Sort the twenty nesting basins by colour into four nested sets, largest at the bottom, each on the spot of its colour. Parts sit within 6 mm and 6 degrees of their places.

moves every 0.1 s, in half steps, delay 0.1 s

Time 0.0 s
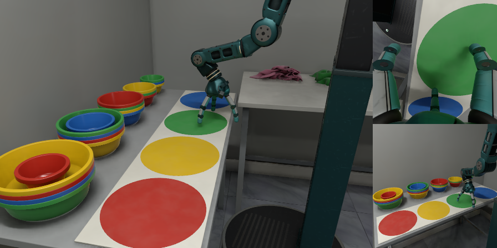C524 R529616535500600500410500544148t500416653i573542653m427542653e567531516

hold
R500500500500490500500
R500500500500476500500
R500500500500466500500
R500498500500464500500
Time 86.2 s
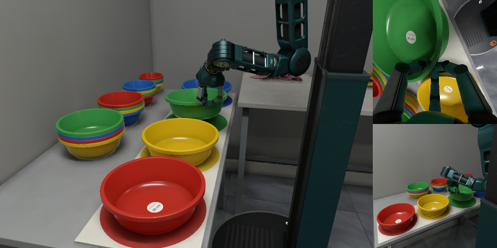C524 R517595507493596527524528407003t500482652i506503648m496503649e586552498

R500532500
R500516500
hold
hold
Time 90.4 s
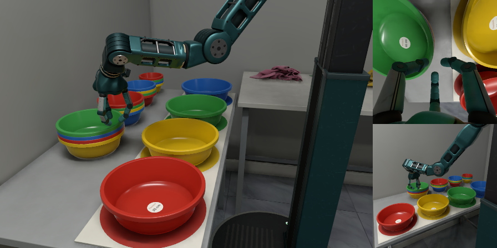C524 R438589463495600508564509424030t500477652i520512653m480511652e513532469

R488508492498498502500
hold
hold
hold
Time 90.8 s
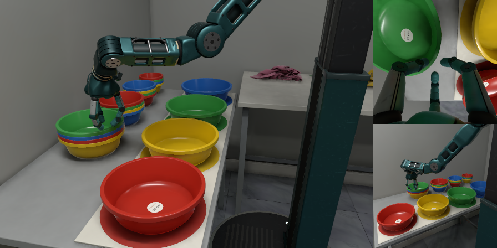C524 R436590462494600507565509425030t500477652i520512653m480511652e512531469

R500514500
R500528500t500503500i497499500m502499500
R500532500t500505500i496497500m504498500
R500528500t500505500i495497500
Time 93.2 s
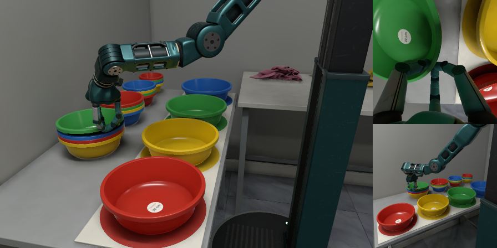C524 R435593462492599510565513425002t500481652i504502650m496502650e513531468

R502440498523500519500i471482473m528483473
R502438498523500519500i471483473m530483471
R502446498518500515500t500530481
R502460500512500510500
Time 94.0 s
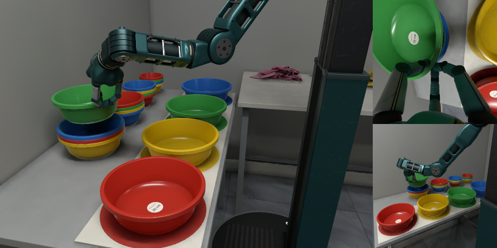C524 R436575462476593528561537430001t500481652i503502649m496502650e518534464

hold
R518494511500504500500
R541488525500506500500
R563488538500510500500
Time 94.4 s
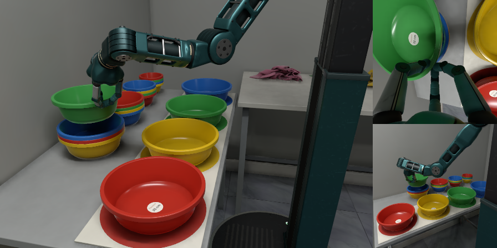C524 R438574463477593528560537429001t500481652i503502649m496502650e521537466

R577492546500514500500
R583496552498516498500
R588496554498516498500
R588498554500516498500
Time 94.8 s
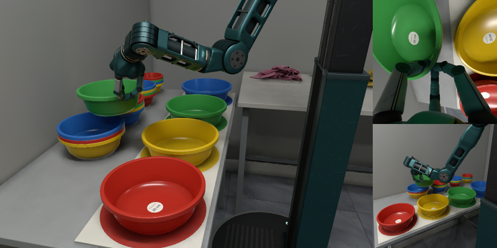C524 R455573473480594528552535422001t500481652i503502649m496502650e534546473

R588500554500516498500
R586500554500516498500
R588498556500516496500
R586500556498516496500
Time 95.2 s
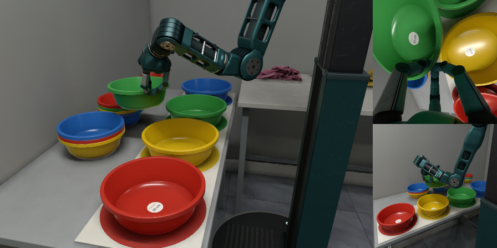C524 R475572485484594529543533416001t500481652i503502649m496502650e547552481

R586500554498516498500
R586500556500516498500
R586502556500516498500
R584510556500518498500
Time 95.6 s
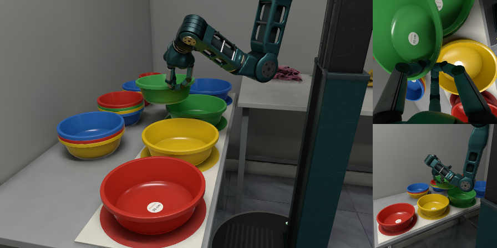C524 R494572497489595529533531411001t500481652i503502649m496502650e562554489

R580522554498518498500
R565546546498516498500
R549568537500514500500
R531576521502510500500
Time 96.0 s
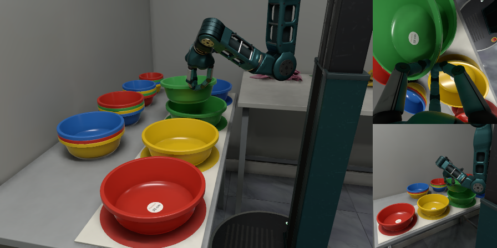C524 R510580508493596528522529407001t500481652i503502649m496502650e579553494

R514570510502506500500
R504558502
R500544500500500498500t500524487i477487481m524486480
R500530500t500508496i491495494m509495494
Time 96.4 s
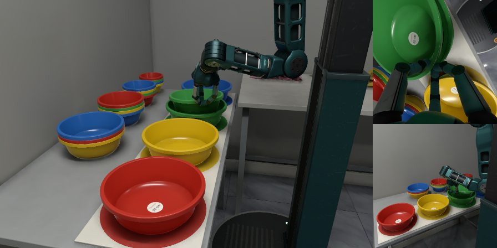C524 R513595510494596528519529406001t500481652i503502649m496502650e583553495

R500520500t500499500i500500501m499500500
R500512500t500499500i501500500
Rt500499499i501501499m499500499
Rt500499499i501501499m500500499
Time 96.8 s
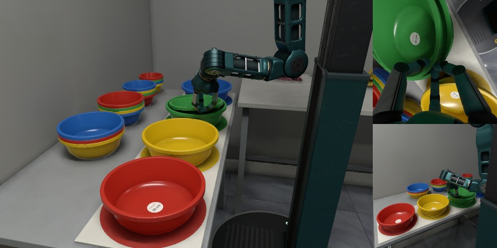C524 R513599510495596528519529406007t500478653i505503650m493504651e583553495

Rt500496499i506503500m495503499
Rt500495500i511506502m490506501
Rt500497500i511506502m490506501
Rt500501500i509505502
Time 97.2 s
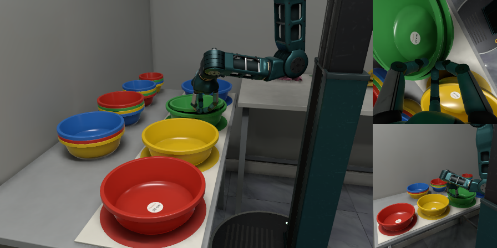C524 R513599510495596528519529406017t500475652i511506650m489507651e583553495

Rt500503500m496502501
R498496498i503502501m497502501
R486480490498496500500
R467468481498492500500
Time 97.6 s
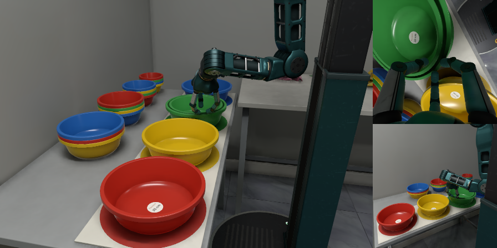C524 R512598510495596528519529406029t500476652i519511652m481511652e582553495

R445468466496490500500
R427476454494488498500
R419484450494484496500
R417488448494482498500
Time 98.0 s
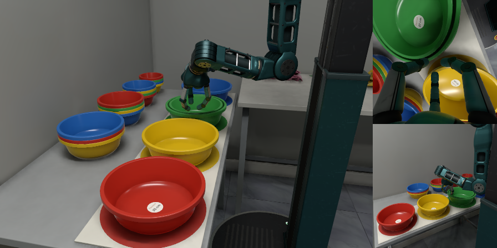C524 R499592502493597524527525407030t500477652i520511652m480512653e567554491

R414492446494482498500
R416494446494484498500
R415496448492484498500
R415498448492482498500
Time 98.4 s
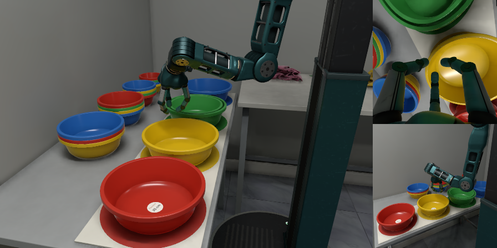C524 R480590490492598519540521411030t500477652i520511652m480512653e550552484

R415500448494482498500
R414500446494482498500
R416500446494482498500
R417502448494482498500
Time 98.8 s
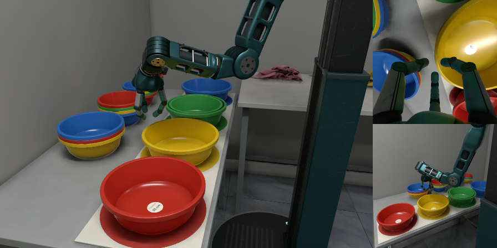C524 R461590478493599514552516416030t500477652i520511652m480512653e534547478

R417502448494482498500
R421504450494484498500
R433506458494486498500
R447506467494488500500
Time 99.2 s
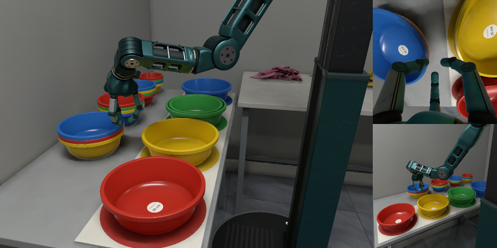C524 R444591467494599509563511423030t500477652i520511652m480512653e518536471

R463508479496492500500
R478508487498496500500
R488506494
hold
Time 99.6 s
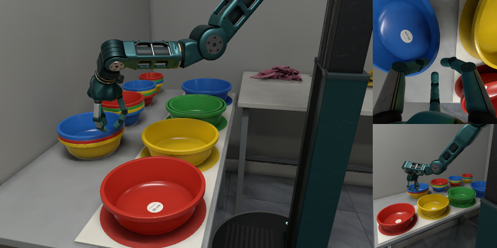C524 R436593462495600507567508426030t500477652i520511652m480512653e513531469

hold
hold
R502514500
R502528500t500502500i498499500m503498500
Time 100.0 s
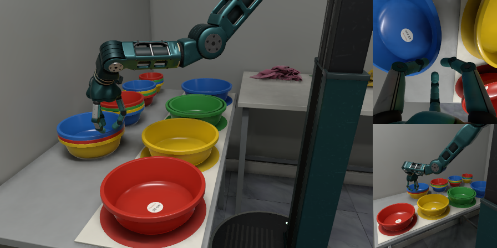C524 R436594462494600506567509426030t500477652i520511652m480512653e513531469

R500532500t500505500i496497500m505497500
R498526500
R500518500t500505500i495497500m505497500
R502510500t500500501i495497500m505497500
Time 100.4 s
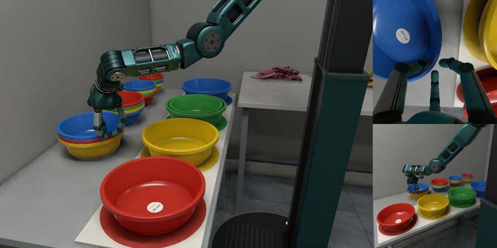C524 R436600462494600506567509426021t500481652i516509653m484509653e512531469

R502504500t500499500i495497500m505497500
Ri495497500m505497500
Ri495497500m505497500
Ri495497500m505497500
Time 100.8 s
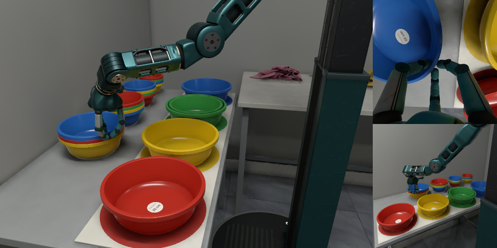C524 R436600462494600506567509426012t500480653i510506653m490506653e512530469

Ri495497500m501499500
Rt500503499i497498498m503498498
Rt500507497i493496495m508495495
Rt500511495i489494492m513492492
R500492500t500512495i488493492m514492491
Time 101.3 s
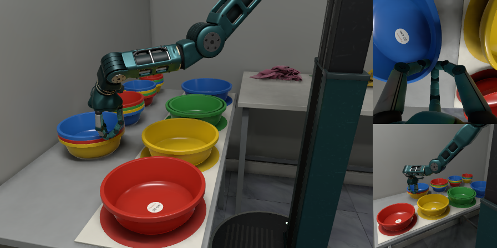C524 R436601462494600506567509426006t500481652i506504652m493504652e512531469

R500484500
Rm512492492
R500496500m512492492
Ri489493493m512492492
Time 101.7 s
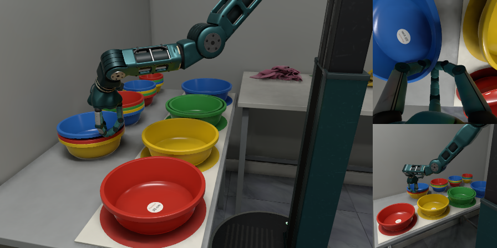C524 R436598462494600506567509426006t500481652i506504652m493504652e512531469

hold
R500498500t500514493i486491490m515490489
R500482500506500506500t500523487i475485479m526484478
R502466500512500512500t500530481i469481470m532480469
R504450498518500515500i468481470m532480470
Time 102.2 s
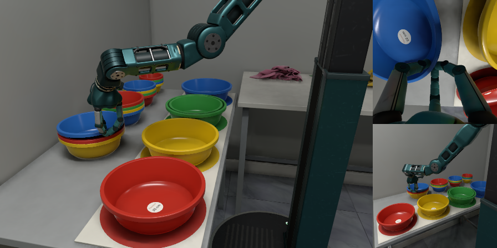C524 R436596462491599509567513427004t500482652i505503651m494503651e514533468

R504438498523500519500i472484474
R502438496521500519500i471483472m531482470
R502446498518500517500
R500458500512500512500
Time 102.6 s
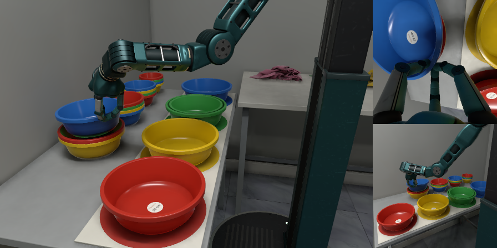C524 R436583462478595524564532430002t500481652i503502649m496502650e520536466

R500472500506500504500
hold
R498496500
hold
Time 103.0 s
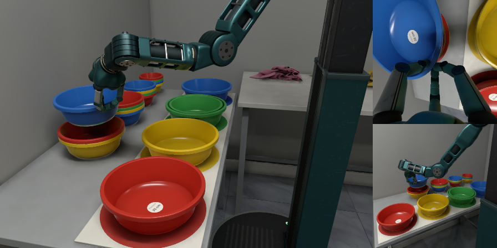C524 R436578462475593527562537431001t500481652i503502649m496502650e520536465

hold
R510486516500510500500
R523472533500522500500
R531474549500530500500
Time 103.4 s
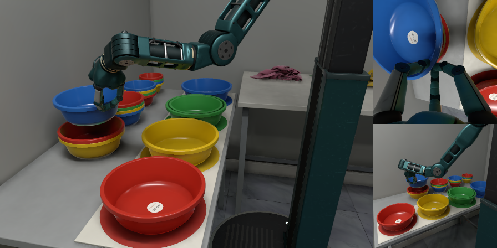C524 R438576464477593528559537428002t500481652i503502649m496502650e520536466

R538484561500534500500
R538490567500538498500
R536492569498538498500
R536494571498538498500
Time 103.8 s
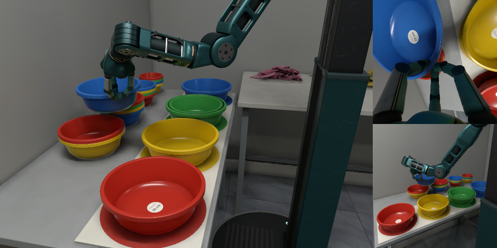C524 R446573478485593532538536415002t500481652i503502649m496502650e521538471

R538496577500538498500
R540496583500536500500
R542498587498534500500
R549498591498532498500
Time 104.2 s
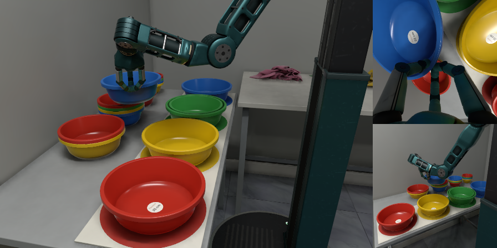C524 R455572496495594533513534407002t500481652i503502649m496502650e522541479

R555498592500526498500
R563500590500516500500
R566500586500506500500
R570498582500500498500
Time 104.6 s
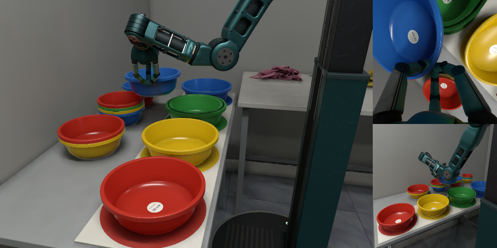C524 R467572516500595531498531405001t500481652i503502649m496502650e531546488

R574498580500496498500
R574500580500494500500
R574500580500492500500
R576500578500492500500
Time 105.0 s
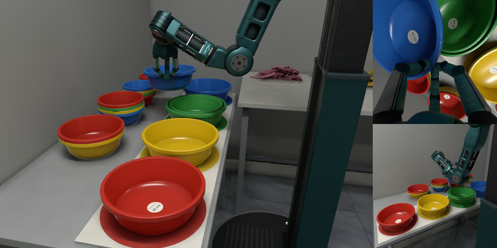C524 R484572534499595530501530405001t500481652i503502649m496502650e545551494

R576500576500492500500
R576498576500490500500
R576498578500490500500
R576500578500492500500
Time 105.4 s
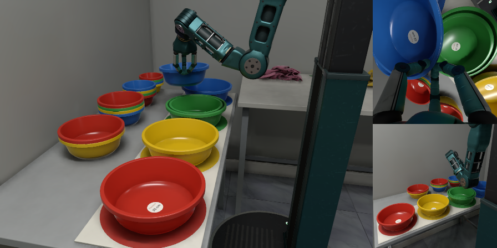C524 R498572549497596528507528404002t500481652i503502649m496502650e555553495

R576500578502492498500
R574504578502490498500
R572512576500492500500
R564538566500494500500
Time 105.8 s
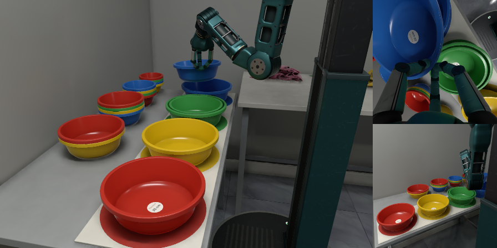C524 R517573568496596526515527405001t500481652i503502649m496502650e563554495

R550566553500494500500
R531580533
R514582516502498500500
R504570504
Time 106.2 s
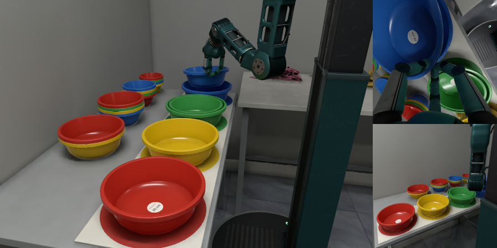C524 R526585578495597525518526405002t500481652i503502649m496503650e565554493

R500552500t500523487i477487481m525486479
R500538498t500508497i491495495m509495495
R500526498t500499500i501500500m499500500
R498514498
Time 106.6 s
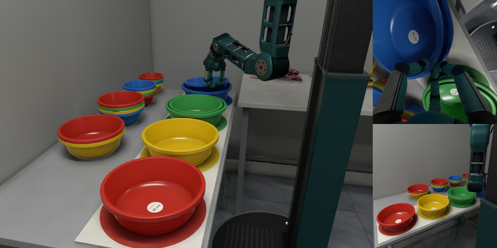C524 R527598578495597525518526405003t500480653i503502650m495503651e567554490

R498504500t500499499i502501500m499501500
Rt500499499i502501500m499501499
Rt500495499i506504500m495503499
Rt500494499i511506501m490506500
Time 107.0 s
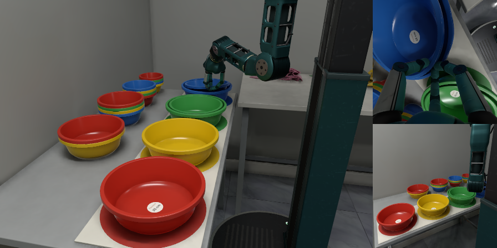C524 R527599578494596526518526405010t500477652i507504650m492505651e567554490

Rt500497500i512507502m490506501
Rt500501500
Rt500503501m496502501
R496498494t500501500i501500500m499500500
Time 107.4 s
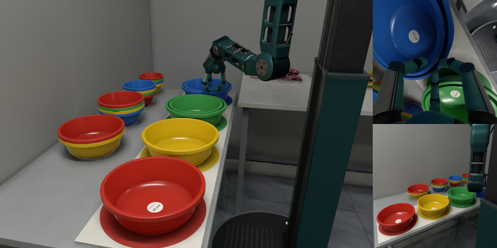C524 R527599579494596526518526405029t500474652i518511652m482510652e567554490

R485488480498496498500t500504498i494497497m506497497
R469478461498494498500t500502500i499499500m501500500
R452478439498492500500i503501501m497502501
R442484424496490500500
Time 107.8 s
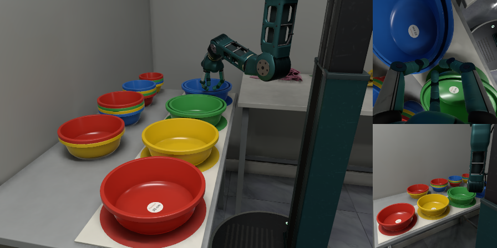C524 R522596572495597525521526406024t500477652i516510651m484509651e569554488

R436490418496488498500
R434494418496488500500
R434496416494488500500
R434498416494488498500
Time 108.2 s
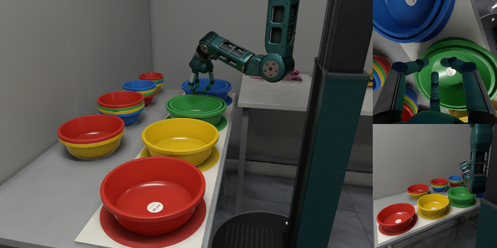C524 R508593554493597522529523407029t500477652i520512652m480512652e571554488

R434498416494486498500
R434498416494486500500
R434500416496488500500
R434502416496488498500
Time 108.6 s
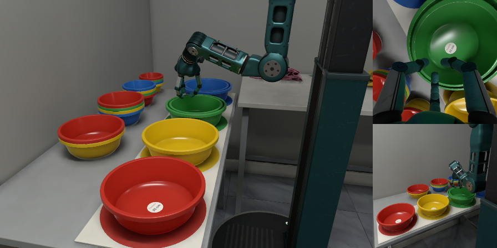C524 R494593535492598519539521410030t500477652i520512652m480512652e566554491

R432500416494488498500
R432500416494488498500
R434500416494488498500
R434500416494486498500
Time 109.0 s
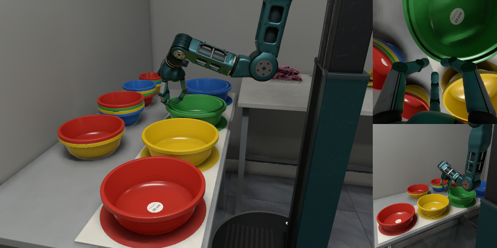C524 R479593517492598516547517413030t500477652i520512652m480512652e554553491

R434500416496486498500
R434500416496488498500
R434500416496488500500
R434500416494488500500
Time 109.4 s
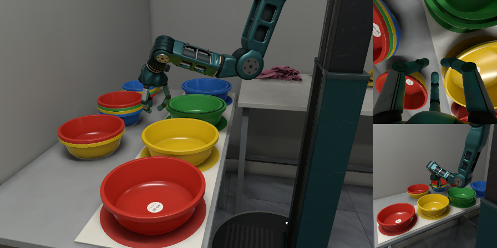C524 R466593500493599513554515417030t500477652i520512652m480512652e544551487

R434500416494488498500
R434502416496488498500
R436504418496488498500
R438504420496488498500
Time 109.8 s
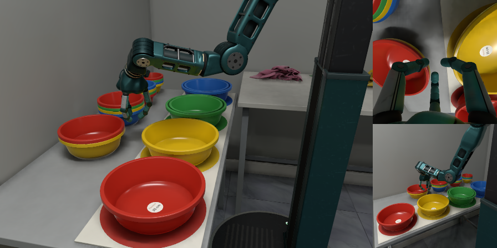C524 R450594479493599509563511423030t500477652i520512652m480512652e526543478

R446504431496490498500
R456506445498492500500
R469508463498494500500
R481508477498496500500
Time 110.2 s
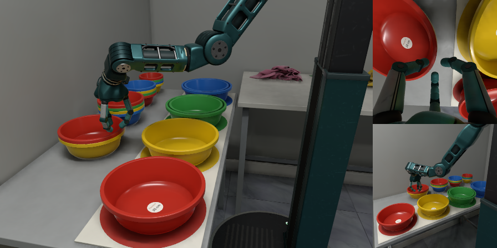C524 R439595465494600507568509427030t500477652i520512652m480512652e515534471

R492504488
hold
hold
hold
R502516502
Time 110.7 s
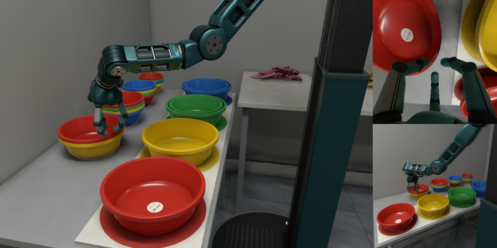C524 R437596463494600506569509428030t500477652i520512652m480512652e514533470

R500530502t500502500i498499500m502499500
R500532500t500505500i497498500m504498500
R500526500i496498500
R500518500t500505500i496498500m504498500
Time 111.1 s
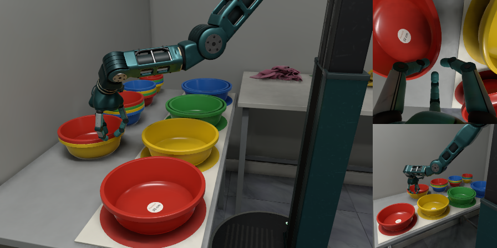C524 R437602463494600506569508428024t500480652i518510652m482510652e513532470

R500508500t500499500i496498500m504498500
R500502500i496498500m504498500
Rt500498500i496498500m504498500
Ri496498500m504498500
